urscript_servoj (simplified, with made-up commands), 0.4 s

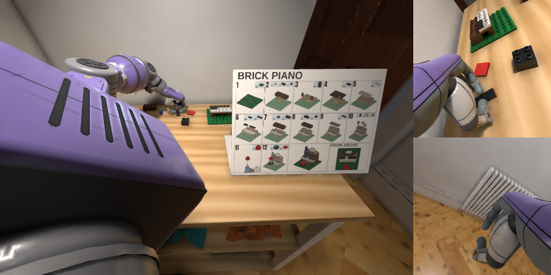R joints 49 124 4 97 -82 77 -131, 454 -491 327, 0 0 -100, 76 -65 0, 7, tips 17 31 107, 18 63 108, 6 44 74, -10 40 66. L joints -10 90 24 41 144 -63 -77, 376 703 0, 0 0 -100, -98 22 0, 4, tips 18 -32 107, 18 -58 109, 6 -43 74, -10 -40 66. Torso joints 261. Base. Head 60 40. Camera 171 73 392, 38 66 -64, 87 -50 0
right: servoj([0.8557, 2.1572, 0.0706, 1.6975, -1.4351, 1.3400, -2.2833])
right: rq_move(237)
right: set_thumb([0.017, 0.031, 0.107])
right: set_index([0.018, 0.063, 0.108])
right: set_middle([0.006, 0.044, 0.074])
right: set_ring([-0.010, 0.040, 0.066])
left: servoj([-0.1716, 1.5718, 0.4223, 0.7196, 2.5160, -1.0950, -1.3473])
left: rq_move(245)
left: set_thumb([0.018, -0.032, 0.107])
left: set_index([0.018, -0.058, 0.109])
left: set_middle([0.006, -0.043, 0.074])
left: set_ring([-0.010, -0.040, 0.066])
set_torso([0.261])
set_base([0.000, 0.000, 0.0000])
set_head([1.0464, 0.6997])

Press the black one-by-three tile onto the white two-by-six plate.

right: servoj([0.8534, 2.1509, 0.0635, 1.7066, -1.4436, 1.3339, -2.2759])
right: rq_move(238)
right: set_thumb([0.017, 0.032, 0.106])
right: set_ring([-0.010, 0.040, 0.065])
left: servoj([-0.1187, 1.5072, 0.5922, 0.8027, 2.2447, -1.1158, -1.1827])
left: rq_move(255)
left: set_thumb([0.018, -0.040, 0.102])
left: set_index([0.019, -0.050, 0.104])
left: set_middle([0.006, -0.043, 0.069])
left: set_ring([-0.010, -0.040, 0.061])
set_torso([0.266])
set_base([0.000, 0.000, -0.0001])
